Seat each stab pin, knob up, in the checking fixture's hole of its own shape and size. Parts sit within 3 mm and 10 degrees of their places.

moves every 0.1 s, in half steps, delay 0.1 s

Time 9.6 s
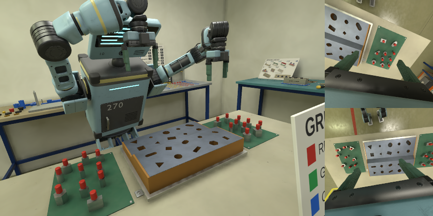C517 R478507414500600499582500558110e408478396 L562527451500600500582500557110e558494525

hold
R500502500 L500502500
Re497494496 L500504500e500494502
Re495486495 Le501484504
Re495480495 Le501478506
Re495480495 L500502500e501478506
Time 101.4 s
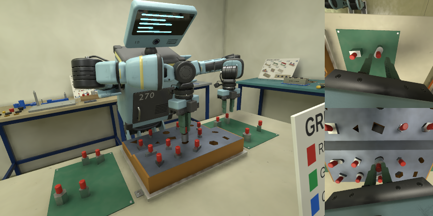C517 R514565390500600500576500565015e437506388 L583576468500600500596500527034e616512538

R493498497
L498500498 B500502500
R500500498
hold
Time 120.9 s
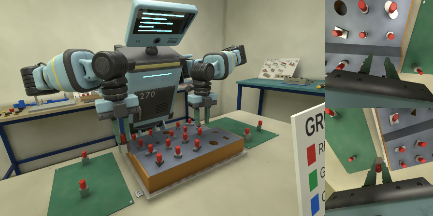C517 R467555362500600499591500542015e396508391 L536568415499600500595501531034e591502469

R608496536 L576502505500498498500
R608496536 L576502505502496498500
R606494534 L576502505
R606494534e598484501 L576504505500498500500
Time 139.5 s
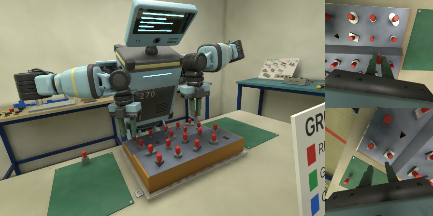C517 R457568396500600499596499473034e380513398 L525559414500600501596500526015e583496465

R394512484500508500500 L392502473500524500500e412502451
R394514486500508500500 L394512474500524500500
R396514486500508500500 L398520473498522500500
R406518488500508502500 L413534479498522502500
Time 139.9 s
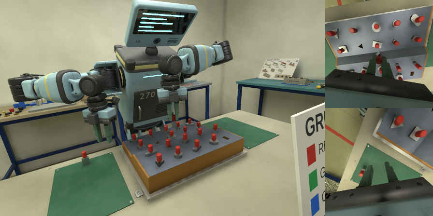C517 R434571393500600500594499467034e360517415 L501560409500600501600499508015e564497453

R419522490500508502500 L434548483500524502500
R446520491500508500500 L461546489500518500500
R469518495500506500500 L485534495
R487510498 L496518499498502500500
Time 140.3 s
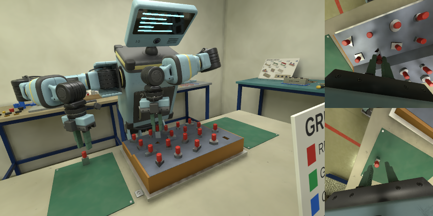C517 R417575391501600500592500461034e350519429 L486569405500600501600500493015e550504448

R496504499
hold
hold
hold
hold
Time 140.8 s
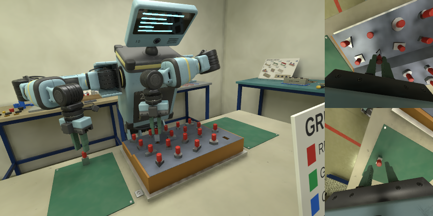C517 R415577391500600500592500461034e349519430 L485571405500600500600500492015e550505447

R502504500 L500502500
R502508500 L500506500
R500510500 L500510500
R500510500 L500512500
R500510500 L500512500
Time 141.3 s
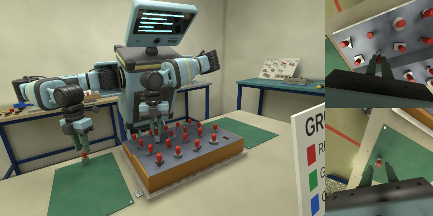C517 R415578391500600500592500461034e349519430 L485572405500600500600500492015e550506447

R500510500 L500512500
R500510498 L500512500
R500510500 L500510500
R500512500 L500510500
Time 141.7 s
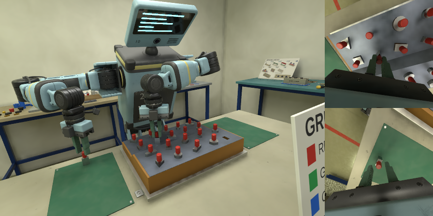C517 R415580390500600500592500461034e349519430 L485575405500600500600500492015e550507447

R500512500 L500512500
R500510500 L500512500
R500510500 L500510500
R500510500 L500512500
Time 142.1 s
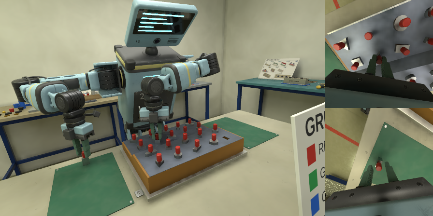C517 R415583390500600500592500461034e349519430 L485577405500600500600500492015e550509447

R500506500
hold
hold
R500502500500500500477 L500504500500500500519
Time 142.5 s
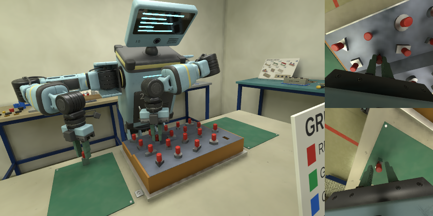C517 R415584391500600500592500461034e349519430 L485578405500600500600500492015e550509447

hold
R500500500
hold
R500492500 L500494502
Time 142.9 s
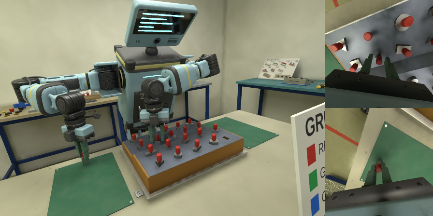C517 R415584391500600500592500461015e349519430 L485579405500600500600500492034e550510447

R500472500 L500480502500498500500
R502446500500496500500 L507462503500494500500
R512420500500484500500 L519444507500492500500e520460511
R531410501500474502500 L535438514500490500500
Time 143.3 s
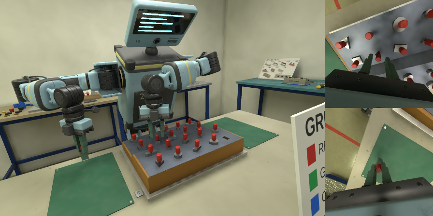C517 R416576390500600500593500463015e349519430 L486573405500600500600500495034e550507447

R559420502500470502500 L557452522500490500500
R586442503500470500500 L574476529500488500500
R602460502500468500500e568476413 L583488530500488500500
R608472501500468500500e578472415 L583494532502490500500
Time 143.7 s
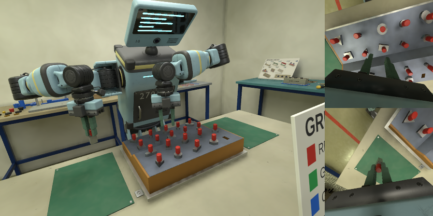C517 R430561391500600500599500484015e356516419 L499565411500600499600500503034e562500452

R610482503500468500500e587472419 L585496534502490500500
R611490505502468500500e593478427 L586496536500490500500
R610492503500470500500e598484434 L586494536500490500500
R610494503500470498500e600486444 L585496534502488500500e568494551
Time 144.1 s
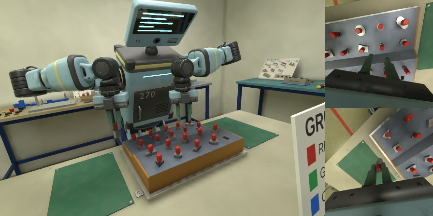C517 R453557391499600500600501508015e375511402 L518563418500600499599500510034e579498461

R612492502500468498500e607482452 L585496534502488500500e567494555
R610490503500468498500 L585492534500490500500e562496562
R610494503500468500500 L586496536502490500500e558502563
R610496503500468500500 L586498536502488500500e554504566
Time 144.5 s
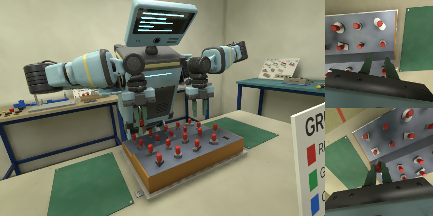C517 R477556392500600500595500531015e398507391 L536562425500600499598500518034e593497473

R612494502500470498500 L585494534500490500500e551502570
R611492505500470498500 L585494534500490500500e545504569
R609492505500468498500 L583494534500490500500e541508570
R610494503500468498500 L586496536502488500500e537506573
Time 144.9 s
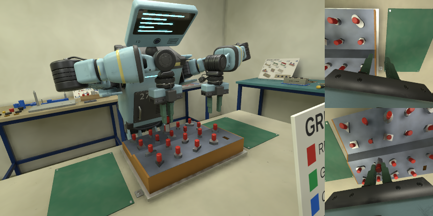C517 R501554392499600500585500552015e422506387 L555561432500600500596501526034e605498488

R610496503500468498500 L586496536502488500500
R612494502500468498500 L585496534500490500500
R610500503500470500500 L585498534500490500500
R608504501498470500500 L583496534500488498500
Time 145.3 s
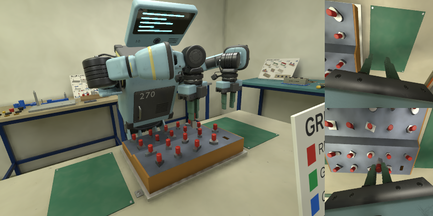C517 R525553393500600501570500571015e446505391 L573560439499600500594501534034e612500504

R606514501498470498500 L581498534500488498500
R600524501500468498500 L577500531500490500500e510508555
R583540499500468498500 L568502527502490500500
R557546498498472498500 L550502520502490500500
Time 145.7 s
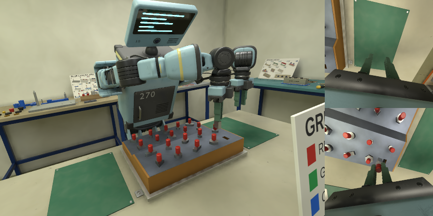C517 R548557393499600501552500586015e469508401 L591560446500600500591501542034e616503518

R530540497498482498500 L533504512500492500500
R510528498 L518504507500494498500
R502514498500498500500
hold
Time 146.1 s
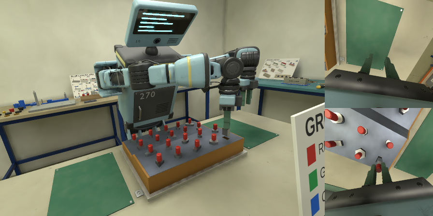C517 R554565393500600500542500591015e478512407 L597561448500600500588500547034e617505524

L500500500
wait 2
L500500500
R500504500
R502508500
R502510500
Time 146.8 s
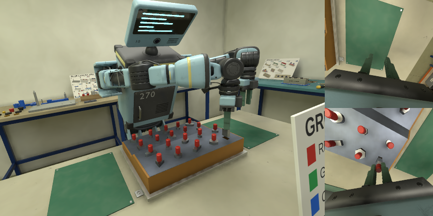C517 R553565393500600500541500591015e478513407 L597561448500600500588500547034e617505524

R500510500
R498512500
R500512500
R500510500
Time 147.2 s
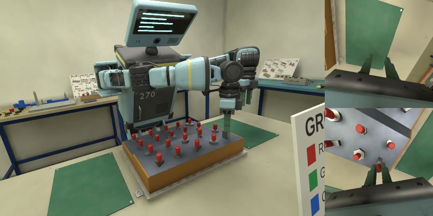C517 R554568393500600500541500591015e478514407 L597561448500600500588500547034e617505524

R500510500
R500512500
R500512500
R500510500
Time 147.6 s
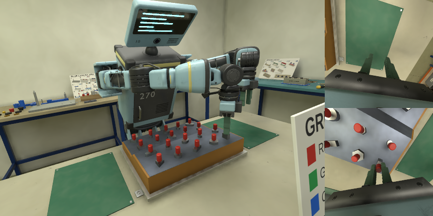C517 R554570393500600500541500591015e478515407 L597561448500600500588500547034e617505524

R500510500
R500510500
R500506500
hold
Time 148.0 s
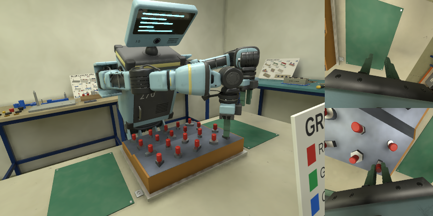C517 R554572393500600500541500591015e478517407 L597561449500600500588500547034e617505524

hold
R500500500
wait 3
R500500500500500500519
hold
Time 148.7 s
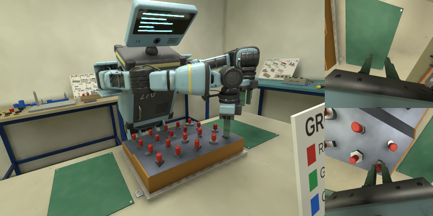C517 R554572393500600500541500591015e478517407 L597561448500600500588500547034e617505524

hold
hold
R500492498500502500500
R498474498500504500500
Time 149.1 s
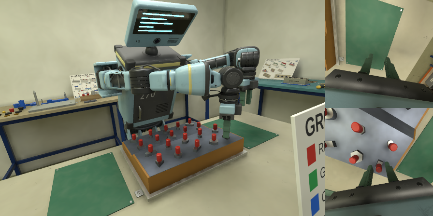C517 R554572393500600500542500591034e478517407 L597561448500600500588500547034e617505524

R485454497500506500500
R464440490500510500500
R438444481500514500500
R412466473500514500500
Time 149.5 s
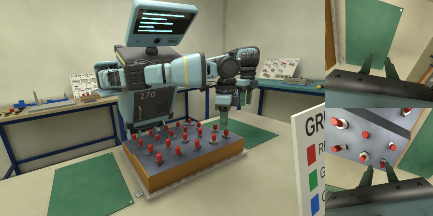C517 R548562392500600500547500588034e474512404 L597561449500600500588500547034e617505524

R399488469500514500500
R393498468500514500500
R391500469502514500500
R393502470502512502500
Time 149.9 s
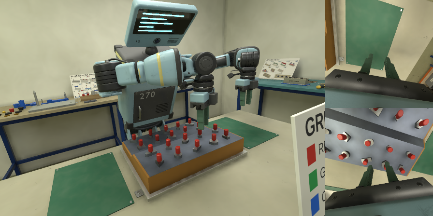C517 R527559385501600499556500583034e453509392 L597561448500600500588500547034e617505524

R393502470500512502500
R393502468500514502500
R393500468502514502500e395500492
R393500468502514502500e400496499
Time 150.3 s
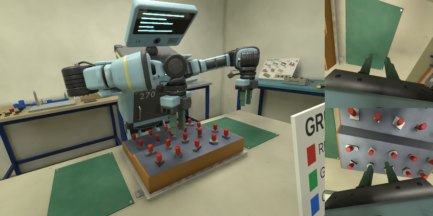C517 R504559379500600499564500577034e430510387 L597561448500600500588500547034e617505524

R393500470500514500500
R393500470500514500500
R393502470500512502500
R395500468500512502500
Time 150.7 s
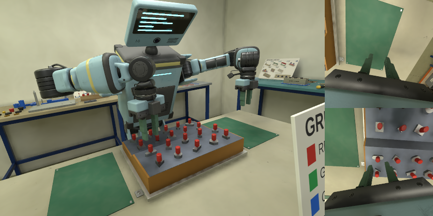C517 R480559372501600500572500570034e408511388 L597561448500600500588500547034e617505524

R395500468500514500500
R393498468500514500500
R393500470500514502500e419498537
R395500470500514502500e429498537
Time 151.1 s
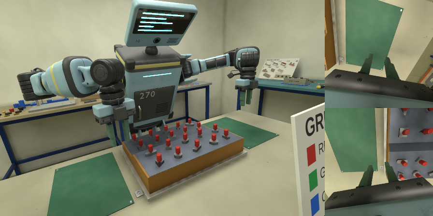C517 R457559366500600500578500562034e388513394 L597561448500600500588500547034e617505524

R395500470500514500500
R395500468500512500500
R397502470500512500500
R410504473500514502500
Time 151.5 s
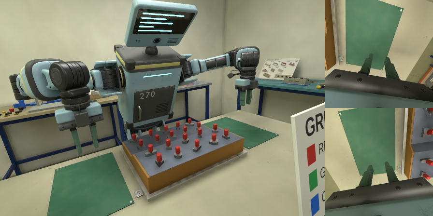C517 R435559359501600500584500554034e374513402 L597561449500600500588500547034e617505524

R427506480500514502500
R453508486500510500500
R472508493500506500500
hold
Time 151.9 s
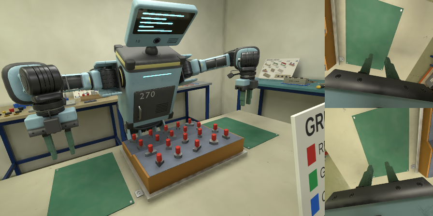C517 R421561356501600500588499547034e366515408 L597561449500600500588500547034e617505524

hold
hold
hold
R500500498
hold
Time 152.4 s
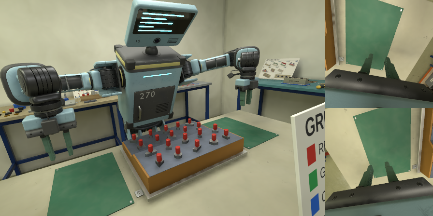C517 R420561355500600500589500547034e366515409 L597561448500600500588500547034e617505524

R500500500
hold
hold
hold
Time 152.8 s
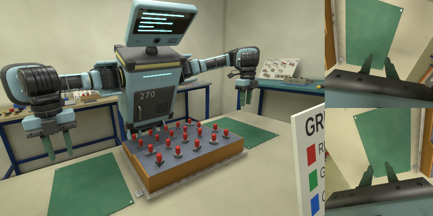C517 R420561355500600500588500547034e366515409 L597561448500600500588500547034e617505524

hold
hold
hold
hold
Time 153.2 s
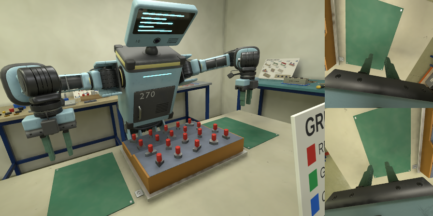C517 R420561355500600500589500547034e366515409 L597561448500600500588500547034e617505524

done
